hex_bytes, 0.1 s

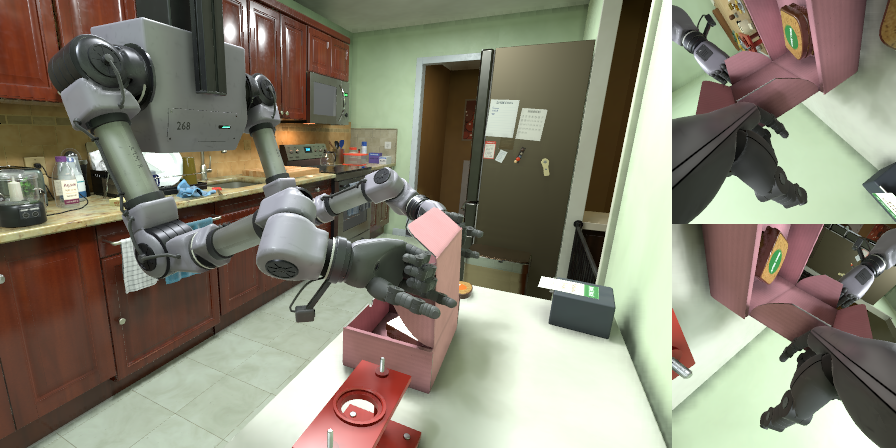R 146 220 460, 81 19 -55, 53 15 84, 51, tips 15 1 125, 24 89 126, 5 43 74, -11 40 66, -27 38 59. L 299 219 749, 91 18 -37, 40 -15 91, 50, tips 15 -1 125, 24 -89 126, 5 -43 75, -11 -40 66, -27 -38 60. Base. Camera 404, 0 24 97, 100 -2 0

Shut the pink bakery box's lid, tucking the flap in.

7FB8028037E080A7F874A8008008008008008008008008008008008008008008008017F380A8207ED805751800800800800800800800800800800800800800800800800800800
